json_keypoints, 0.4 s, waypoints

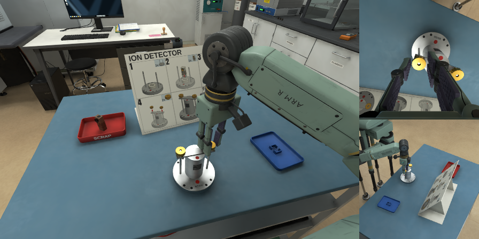R 544 -144 138, 0 0 -100, -40 92 0, 32. Base. Head -9 40. Camera 240 -13 489, 76 -11 -64, -15 -99 0
{"arm": {"points": [544.3, -144.7, 258.0, 554.7, -168.2, 137.9, 534.0, -120.2, 138.1]}, "base": [0.0, 0.0, 0.000], "head": [-0.151, 0.699]}

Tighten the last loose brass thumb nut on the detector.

{"arm": {"points": [544.5, -144.9, 256.7, 550.7, -163.2, 136.7, 538.5, -125.8, 136.8]}, "base": [-0.1, -0.1, 0.000], "head": [-0.149, 0.699]}
